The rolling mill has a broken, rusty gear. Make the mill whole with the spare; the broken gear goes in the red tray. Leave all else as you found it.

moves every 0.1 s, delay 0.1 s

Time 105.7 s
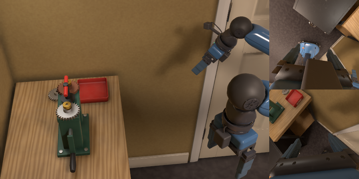C544 R566731525454587517552510585094e666699487 L558690384500600500450500587094e634656391

hold
B502498501
B506491502
B512482504
B518474506
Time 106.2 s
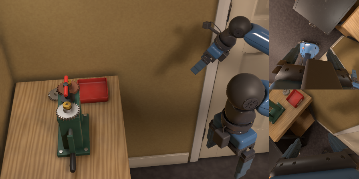C544 R562730525453587517551510585094e661699489 L556689385499600500450499587094e630656392

B523467508
B527460509
B530455510
B533453511
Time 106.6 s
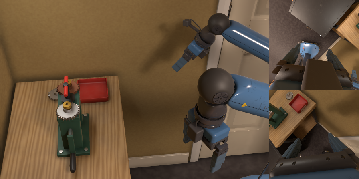C544 R541731531453587516549510587094e642699497 L538690391500600500448500585094e613656399

B534452512
B534452512
L500500499 B532454511
B530457510
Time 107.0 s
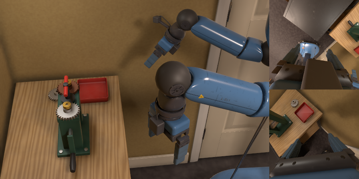C544 R514731536453587514545510588094e617699506 L516690396500600500445500583094e592656407

R501499500 B527461510
B523466509
B518473506
B513481504
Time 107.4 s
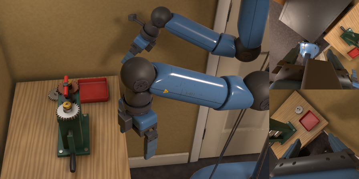C544 R495732539453587513543510590094e599699511 L500690399500600500442500582094e576656412

B507490502
hold
hold
R498494492499503500500 B500500500
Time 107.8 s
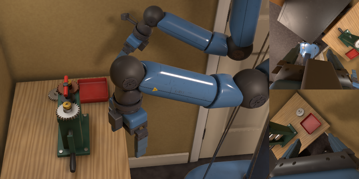C544 R492731539452587513544511589094e596699512 L499690399500600500442500582094e573656413

R490491484499507499492
R480488475498511497500
R472484467497515497485
R469480460497518497500
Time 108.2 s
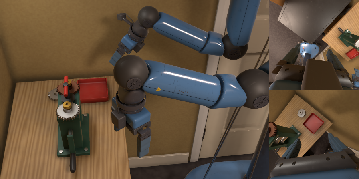C544 R482725527458589519560512579084e585699515 L498690400500600500442500582094e573656413

R470478457497519497480
R471477456498520497500
R471478456498520497493
R470480456499520497500
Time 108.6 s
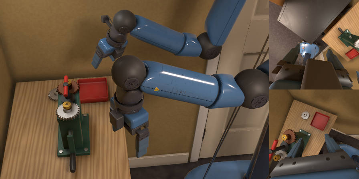C544 R469715508470591527582510557065e561695509 L499690399500600500442500582094e573656413

R469481457500520497493
R469482456500521498500
R469484456501521498494
R471487457502519497500
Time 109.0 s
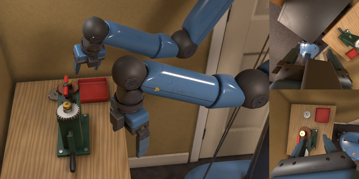C544 R456709491482592535595506532052e538682496 L498690400500600500442500582094e573656413

R475490461502517496500
R482495472502513497500
R489499483502509498500
R494500492
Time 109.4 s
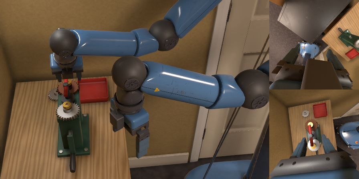C544 R447706477495591542599500511052e523666486 L498690399500600500442500582094e573656413

R498500497500501500500
R500500500
hold
hold
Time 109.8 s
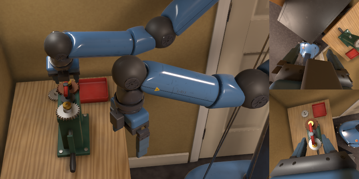C544 R447706477495591542599501511052e522664485 L498690400500600500442500582094e573656413

hold
R497506506
R494513512499500499500
R493520514
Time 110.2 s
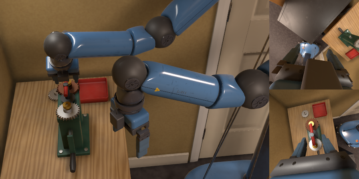C544 R446709479496591542599500511052e521665486 L498690399500600500442500582094e573656413

R494523513
R497525510
R499523508
R499519506
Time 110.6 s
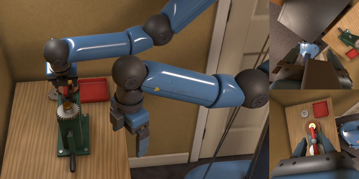C544 R444720484496591541599500510052e521665489 L498690400500600500442500582094e573656413

R500515504500500501460
R500509502500500501460
R500504501500500500460
hold
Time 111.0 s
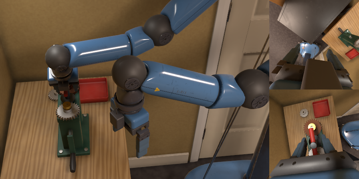C544 R444724485496591541599500510037e521666489 L498690399500600500442500582094e573656413

R501499500500500500464
hold
hold
R501499500
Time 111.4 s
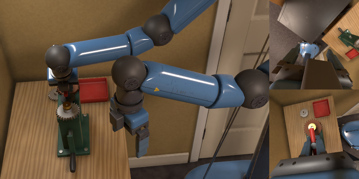C544 R444724485495591541599500510018e521666489 L498690399500600500442500582094e573656413

hold
hold
hold
R501493500
R501487500
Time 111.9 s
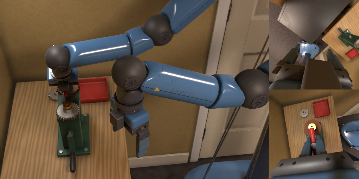C544 R444724485495591541599500510018e521666489 L498690399500600500442500582094e573656413

R501480500
R502476500
R508477501500496500500
R516484503500492500500
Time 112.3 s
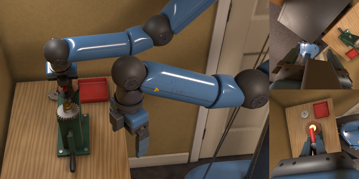C544 R444716485495591541599500511018e523668490 L498690399500600500442500582094e573656413

R527500505500486500500
R534516504501480500500
R535532497501475500500
R532542489500473500500
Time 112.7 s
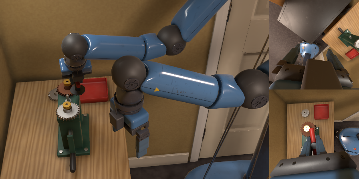C544 R456719487485591539593500536018e540684494 L498690399500600500442500582094e573656413

R528548483500472500500
R525550480500472500500
R522551478500472500500
R521551477499473500500
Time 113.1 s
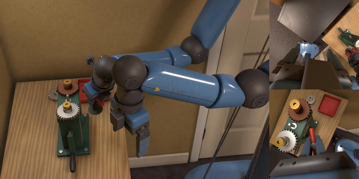C544 R468741479470591530570500572018e558693499 L498690399500600500442500582094e573656413

R519550476499474500500
R517549478499476500500
R513544483499483500500
R508536489499489500500
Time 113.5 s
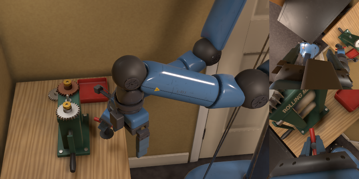C544 R476763469462591516539500592018e566696501 L498690400500600500442500582094e573656413

R504525495
R501516499500499500500
R500507500
hold
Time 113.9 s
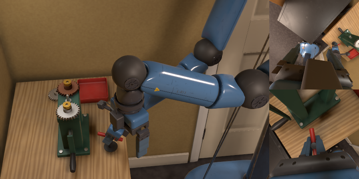C544 R477773467461591513532500595018e565695500 L498690399500600500442500582094e573656413

hold
R501500500500500500512
hold
hold
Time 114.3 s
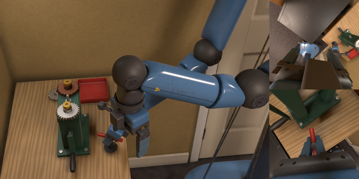C544 R477773467460591513532500595018e565695500 L498690399500600500442500582094e573656413

hold
R500496500500500500510
R500489500
R500480500
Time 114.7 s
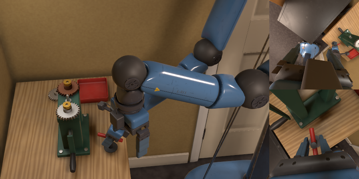C544 R477772467461591513532500595040e565696500 L498690399500600500442500582094e573656413

R500472500
R499469501498504500500
R498471502495511501500
R496475504491521501500
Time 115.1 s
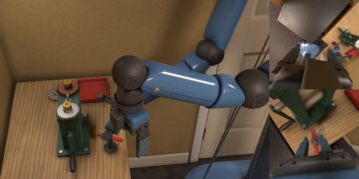C544 R477759467461591513539504592040e567696502 L498690399500600500442500582094e573656413

R493480506486531501500
R491482507483539502500
R491483507482543502500
R491483507482545501500
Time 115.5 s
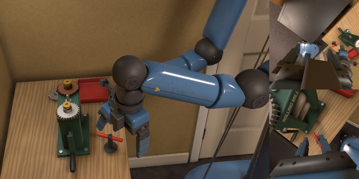C544 R473750470465593511581524554040e564696502 L498690399500600500442500582094e573656413

R491483508483547501500
R491483508483547501500
R491483508484547501500
R491483507485547501500
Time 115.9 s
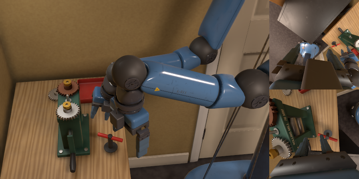C544 R470744473470595510595531490040e559694501 L498690399500600500442500582094e573656413

R490483508485548501500
R491483508485548501503
R491483508486548500500
R491483508487548500500
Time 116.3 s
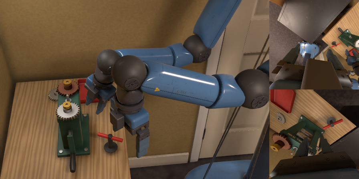C544 R466736477475597508561522424040e553692501 L498690399500600500442500582094e573656413

R491483508488549500500
R491483507489549499500
R491483508489548499500
R491483508490549499500
